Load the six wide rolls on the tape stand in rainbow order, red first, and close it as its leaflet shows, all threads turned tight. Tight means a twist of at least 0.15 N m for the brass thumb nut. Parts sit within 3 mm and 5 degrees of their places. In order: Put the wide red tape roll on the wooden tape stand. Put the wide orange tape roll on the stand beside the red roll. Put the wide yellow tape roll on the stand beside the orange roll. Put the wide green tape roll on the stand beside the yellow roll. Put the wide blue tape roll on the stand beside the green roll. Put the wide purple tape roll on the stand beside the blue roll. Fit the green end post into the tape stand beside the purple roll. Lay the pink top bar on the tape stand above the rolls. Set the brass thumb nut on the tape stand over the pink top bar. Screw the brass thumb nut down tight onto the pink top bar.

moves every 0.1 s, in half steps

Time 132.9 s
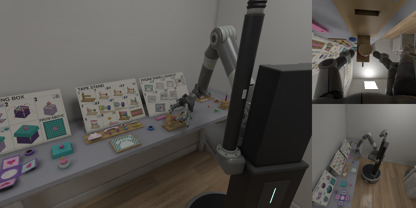C524 R528628492427549452555499416054t500460676i530614666m500537678r470612667e585510473

R529446533525496491500i500506495r500510492
R537448543538494486500i500505496r500506495
R541458552545492482500r500504497
R542466559546490480500i500505496
R541472563546488480500i500504496
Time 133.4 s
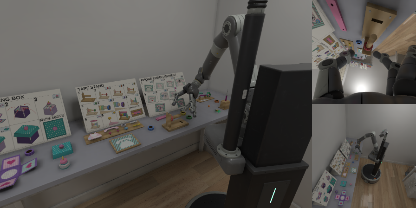C524 R538616503436569467560517422054t500460676i530621660m500538678r470625657e593499454

R545478565548488478500
R546484568546486478500i500503497
R550488571545484475500
R551490575545482475500i500503497
R555492576543478475500i500503497
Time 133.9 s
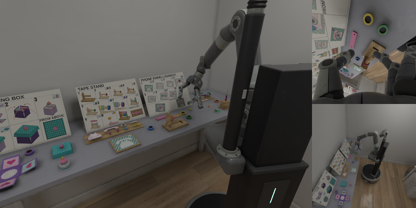C524 R551611522455589494575533442054t500460676i530621660m500538678r470625657e597495445

R559496577539476474500
R562502580537476473500i500503497
R566504581535474473500
R569504583530470474500
R573508584526468475500i500503497
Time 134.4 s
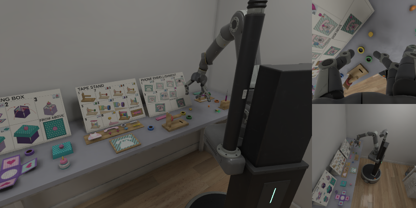C524 R570611547477595519594527478054t500460676i530619662m500538678r470625657e597496448

R577512585522466476500
R582514582517464479500i500503497
R587516579512462484500i500507494
R589520578509460488500
R591522576508460490500i500508493
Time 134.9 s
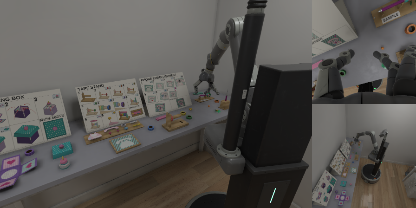C524 R593614569485595526598511515054t500460676i530622660m500538678r470625657e598502464

R593522570506458493500i500503497
R596524565505456497500
R599528561506454499500
R598534557510454502500
R597538553511454505500
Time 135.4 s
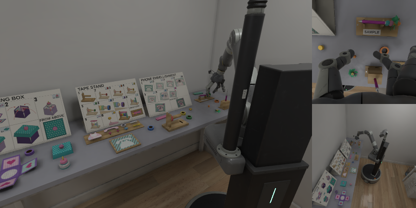C524 R617620586479595524585506552054t500460676i530625657m500538678r470625657e613515483

R590540545516458504500
R580542537518462502500
R558538525516472502500
R537538517510484502500
R519528508506494501500
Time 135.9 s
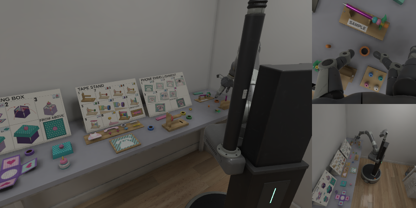C524 R638632596468591526562499579054t500460676i530625657m500538678r470625657e631528493

hold
hold
hold
hold
R497504503
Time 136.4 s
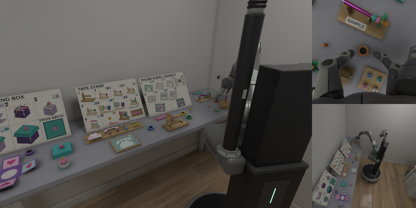C524 R639633596468591527561498579054t500460676i530625657m500538678r470625657e632528493

R493508505
R493518505
R495522503
R498526502
R500528502
